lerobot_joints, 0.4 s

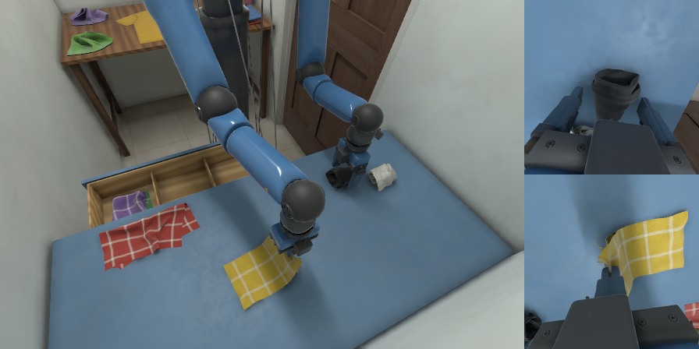R joints -10 39 60 0 -98 9, 647 -114 838, 0 0 -100, 2 -100 0, 3. L joints -5 7 100 0 -105 -89, 481 179 792, 3 -1 -100, -100 8 -3, 88. Torso joints 647. Base. Camera 829 -284 1444, -55 26 -79, 41 91 2
{"right_j1.pos": -10.2, "right_j2.pos": 38.8, "right_j3.pos": 59.6, "right_j4.pos": 0.0, "right_j5.pos": -98.2, "right_j6.pos": 8.9, "right_grip.pos": 3, "left_j1.pos": -5.1, "left_j2.pos": 7.0, "left_j3.pos": 100.4, "left_j4.pos": 0.2, "left_j5.pos": -105.4, "left_j6.pos": -89.4, "left_grip.pos": 93, "t1.pos": 646.7, "forward.pos": 0.0, "left.pos": 0.0, "turn_left.pos": 0.0}

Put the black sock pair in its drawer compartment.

{"right_j1.pos": -9.8, "right_j2.pos": 38.6, "right_j3.pos": 60.4, "right_j4.pos": -0.1, "right_j5.pos": -98.9, "right_j6.pos": 8.6, "right_grip.pos": 0, "left_j1.pos": -5.1, "left_j2.pos": 6.5, "left_j3.pos": 98.3, "left_j4.pos": 0.2, "left_j5.pos": -102.7, "left_j6.pos": -89.4, "left_grip.pos": 93, "t1.pos": 646.7, "forward.pos": 0.0, "left.pos": -0.1, "turn_left.pos": 0.0}
